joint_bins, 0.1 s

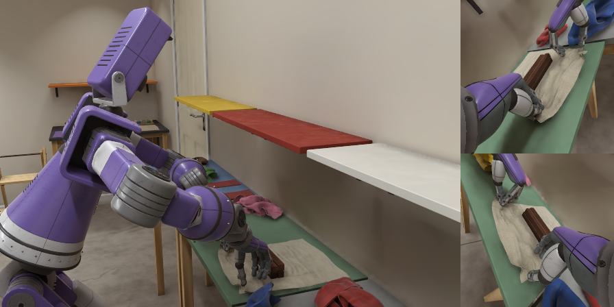R joints 93 86 -96 125 57 -29 18, 400 -278 34, 0 0 -100, 84 55 0, 39, tips 15 21 124, 22 76 126, 3 73 126, -13 75 122. L joints 84 23 -87 119 26 -77 61, 402 -75 34, 0 0 -100, -82 57 0, 0, tips 13 -46 124, 22 -49 125, 4 -48 125, -12 -47 122. Torso joints 401. Base. Camera 17 -1287 605, 31 93 -22, 95 -32 -2

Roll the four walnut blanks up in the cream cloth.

127 129 128 131 121 128 136 135 129 129 128 128 128 128 128 129 128 128 130 128 128 128 128 128 128 128 128 0 128 128 128 128 128 128 128 128 128 128 128 128 128 128 128 128
